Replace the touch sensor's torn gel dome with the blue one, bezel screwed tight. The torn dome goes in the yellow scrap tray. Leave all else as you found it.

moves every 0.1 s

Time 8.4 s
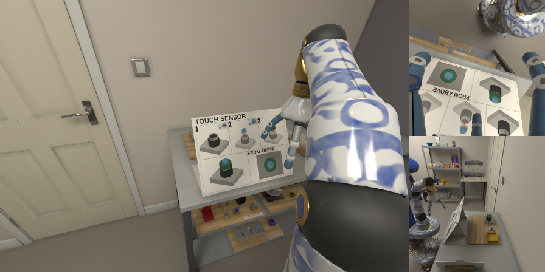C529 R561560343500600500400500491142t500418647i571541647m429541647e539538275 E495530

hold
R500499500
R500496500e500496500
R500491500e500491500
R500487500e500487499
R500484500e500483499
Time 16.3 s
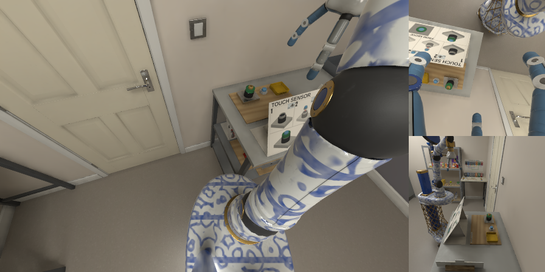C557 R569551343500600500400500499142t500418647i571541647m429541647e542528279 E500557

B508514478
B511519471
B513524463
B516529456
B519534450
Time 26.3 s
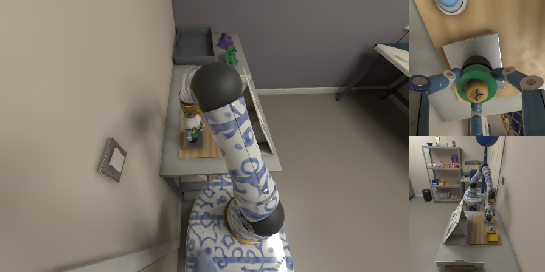C557 R484666364500600500579500439051t500467646i529517646m470516646e505547308 E500557

R501498500500489500500
hold
hold
R500498500500477500500t500521492i474485488m528486487
R501498500500455500500t500519493i477486489m525487489
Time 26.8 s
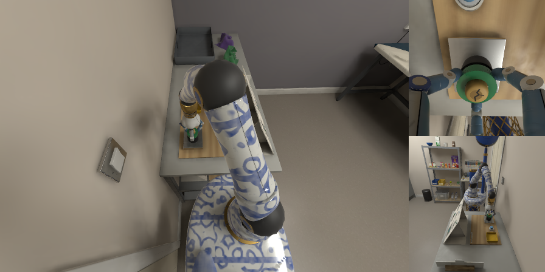C557 R484666364500600500590500456051t500467646i529517646m470516646e507547309 E500557

R501498500500449500500t500517494i478487490m523488490
R501498500501448500500i480488491m522489491
R501498500500448501500t500516495i480489492m521490492
R501498499500448500500i481489492
R501498500500448500500t500515495m520491492
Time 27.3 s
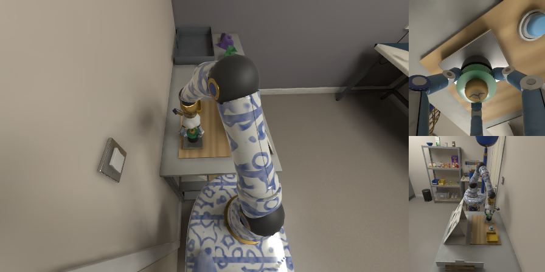C557 R484666363500600500580500560052t500466646i529516646m471516646e514547312 E500557

R501498499500448500500i481490493m520491493
R501498500500448500500m519490493
R501498500500449500500e517502508
R501498500500449500500
R501498499500448500500i481490493m518491493
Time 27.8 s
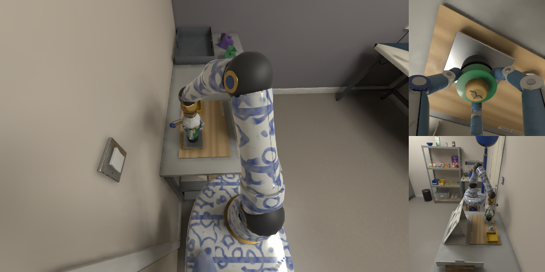C557 R484665364500600500492500600052t500466646i530516646m471516646e522547317 E500557

R501498499500448500500
R501498499499448500500
R501498500499448500500
R501498500500448500500
R501499500500448500500
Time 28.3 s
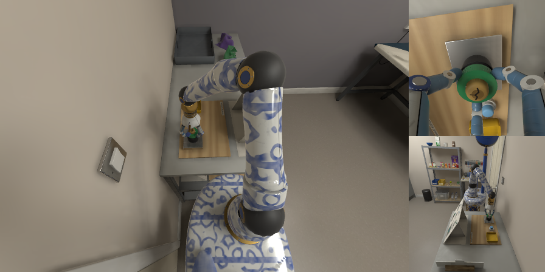C557 R484665364500600500412500547052t500467646i530517646m471517646e529550321 E500557

R501499500500448500500
R501498500500448500500
R501498499500448500500e517508509
R501498499500449500500
R501499499500449500500
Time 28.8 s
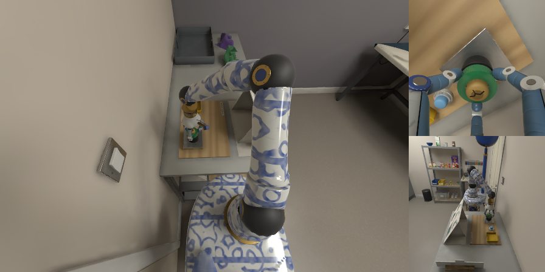C557 R484665364500600500413500451052t500467646i529518646m470517646e537554326 E500557

R500499499500448500500t500513496m519489493
R500498499500448500500
R501498499500448500500
R501499499500448500500
R500499499500448500500e515513509
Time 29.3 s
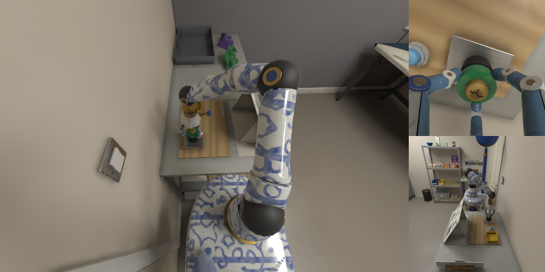C557 R484665364500600500495500400052t500466646i528517646m469516646e545560330 E500557

R500499499500448500500
R501499499500448501500
R501499499500448501500
R500499499500448500500i483489493m521492493
R500499499500452500500
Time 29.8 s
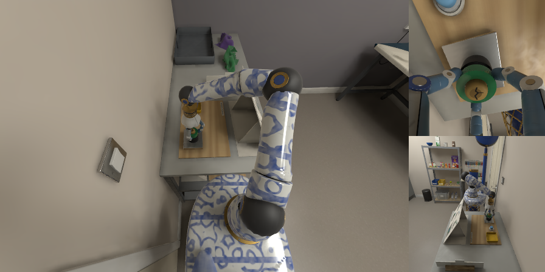C557 R484665364500600500581500441052t500466646i529516646m470516646e551567335 E500557

R501499499500470500500
hold
R501499499500499500500
hold
Rt500511497i486493495m515493495
Rt500504499i495497499m505498499
Rt500499500i501500500m499500500
Rt500499500i501501500m499501500
Rt500499500i501501500m499501500
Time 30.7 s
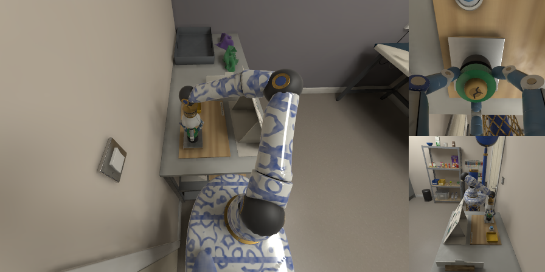C557 R484665364500600500590500456056t500463647i531517647m469517647e553569336 E500557

Rt500499500i501501500m498502500
Rt500496500i504503500m496503500
Rt500495500i504503500
Rt500497500
Rm499501500
R500499500500504500500i501501500e501502501
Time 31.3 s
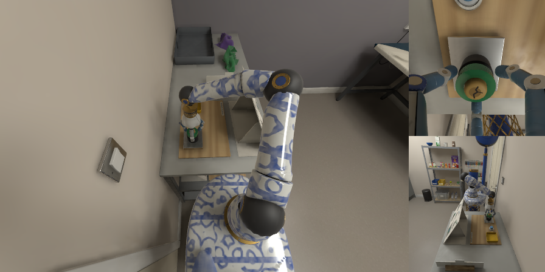C557 R484665364500600500590500456065t500459647i535520647m465520647e553569336 E500557

R500499500500523500500
R500500500500542500500
R499500500500551500500
R500500500500553500500
R500499500500553500500e489487493
